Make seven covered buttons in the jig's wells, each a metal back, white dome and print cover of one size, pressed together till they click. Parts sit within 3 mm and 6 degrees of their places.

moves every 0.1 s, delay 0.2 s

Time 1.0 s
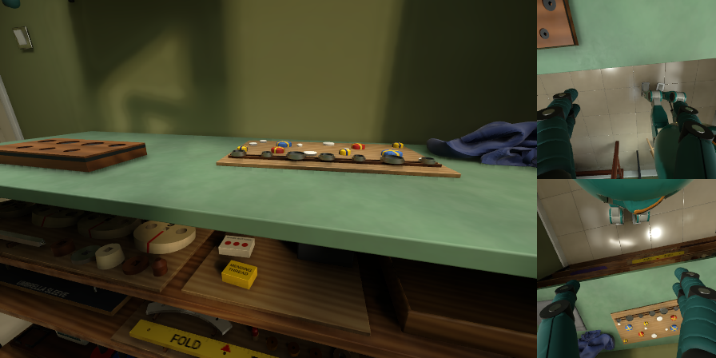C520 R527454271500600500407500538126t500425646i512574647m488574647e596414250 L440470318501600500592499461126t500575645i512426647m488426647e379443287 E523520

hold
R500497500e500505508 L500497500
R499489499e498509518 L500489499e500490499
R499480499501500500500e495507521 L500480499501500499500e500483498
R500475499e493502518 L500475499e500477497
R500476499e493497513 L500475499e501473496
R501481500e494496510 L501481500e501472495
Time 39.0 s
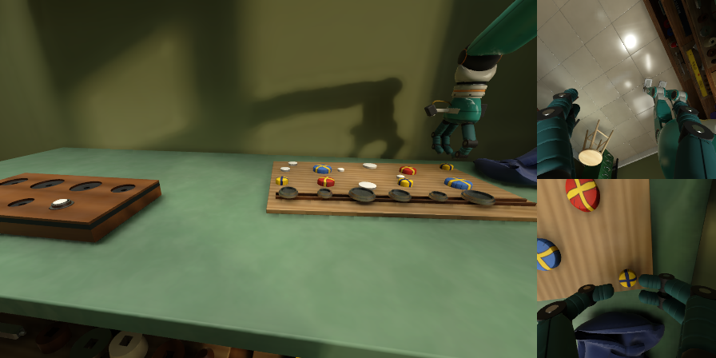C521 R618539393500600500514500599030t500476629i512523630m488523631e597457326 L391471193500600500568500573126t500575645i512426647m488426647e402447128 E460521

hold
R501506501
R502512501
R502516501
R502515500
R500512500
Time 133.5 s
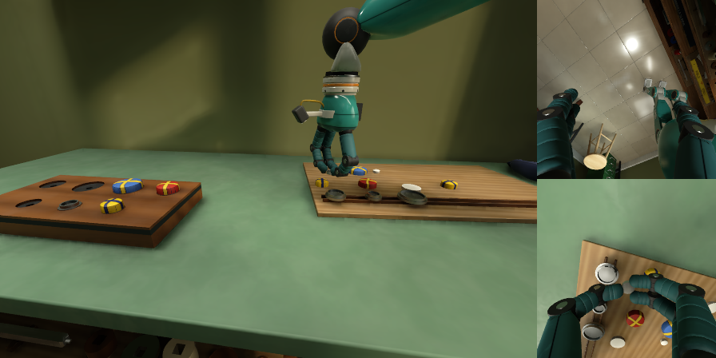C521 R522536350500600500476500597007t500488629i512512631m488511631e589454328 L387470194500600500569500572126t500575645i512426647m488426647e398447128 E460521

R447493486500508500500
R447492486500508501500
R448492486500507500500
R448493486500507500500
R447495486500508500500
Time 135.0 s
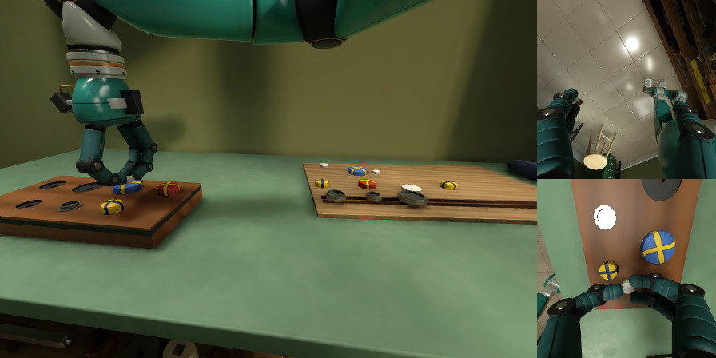C521 R436532328500600500512500599007t500487629i512511631m488511630e510473334 L387471194500600500569500572126t500575645i512426647m488426647e398447128 E460521

R477504494
R485502496
R492501498
hold
hold
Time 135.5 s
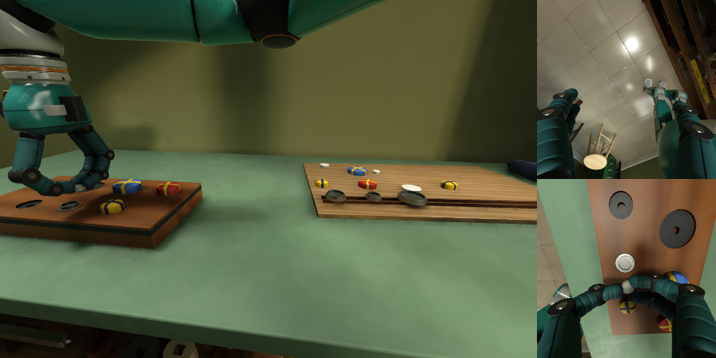C521 R424533325500600499514501599007t500487629i512511631m488511630e499474327 L387471194500600500569500572126t500575645i512426647m488426647e398447128 E460521

hold
hold
R495503500t500503499m500496497
R490505500
R489506501
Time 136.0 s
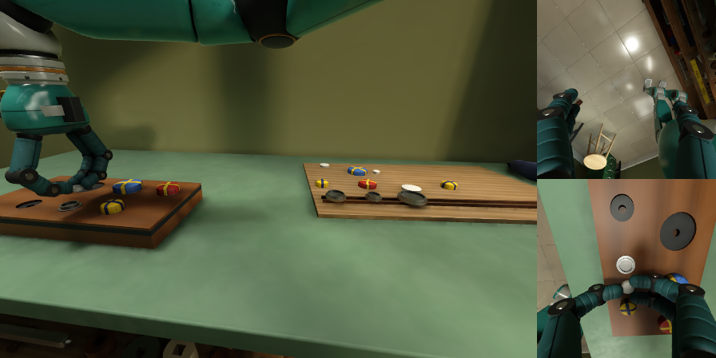C521 R423534325500600500514501599007t500487629i512511631m488511630e498474327 L387470194500600500569500572126t500575645i512426647m488426647e398447128 E460521

R490506501
R494507501
R497507500501501500500
R499507500e498499499
R499505500500500500500e498499500
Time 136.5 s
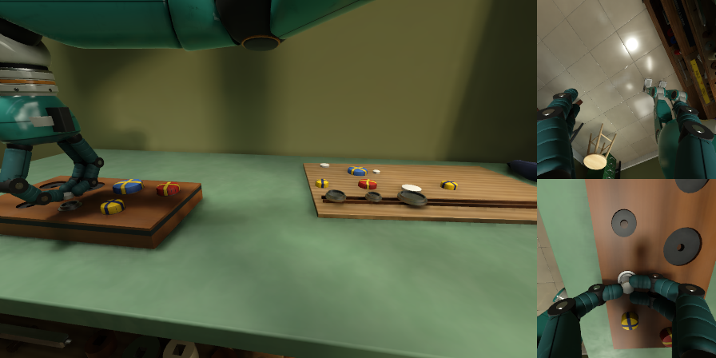C521 R419537326500600500515500599007t500487629i512511631m488511630e494476323 L387471194500600500569500572126t500575645i512426647m488426647e398447128 E460521

R500503500
R500503500t500502500i500496498m500497498
Rt500501500i500499499m500499499
Rt500499500i500501500m500501500
Rt500498499i500503500m500503500
